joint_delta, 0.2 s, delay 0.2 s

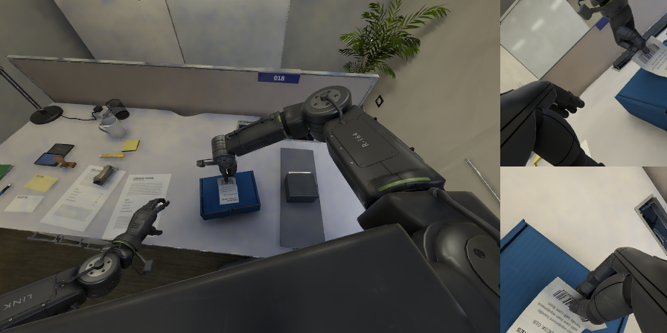R joints 84 13 -117 89 70 -61 93, 466 -1 868, -42 6 -91, 90 -12 -42, 0, tips 13 32 104, 18 40 105, 3 41 104, -11 38 102, -23 67 92. L joints 16 83 -76 137 -46 -41 105, 348 224 911, 39 -16 -91, -84 33 -42, 81, tips 13 9 103, 18 -86 105, 3 -88 105, -10 -89 102, -23 -86 87. Torso joints 799. Base. Camera 122 -15 1457, 54 -13 -83, -23 -97 0

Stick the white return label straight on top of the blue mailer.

R489498493489480521477500t502518493i499494498m501495498r500500500l500500500 Lt500501500i500499499m500500500r500500500l500499499 B500500500
